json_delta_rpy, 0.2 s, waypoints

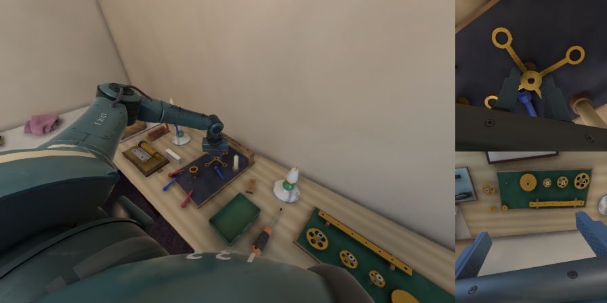R 364 -314 458, 0 0 -100, 0 100 0, 110. L 523 377 52, 12 8 -99, 52 -85 0, 27. Base. Head 32 42. Camera 100 45 577, 63 40 -67, 54 -84 0

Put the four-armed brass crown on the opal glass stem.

{"right": {"position": {"x": 0.0, "y": -0.1, "z": 0.0}}, "left": {"position": {"x": 2.0, "y": -43.0, "z": 76.7}, "rotation": {"roll": -0.1, "pitch": 0.1, "yaw": -0.4}, "grip": 0.00}, "base": {"forward": 0.2, "left": 0.0, "turn_left": 0.0}}
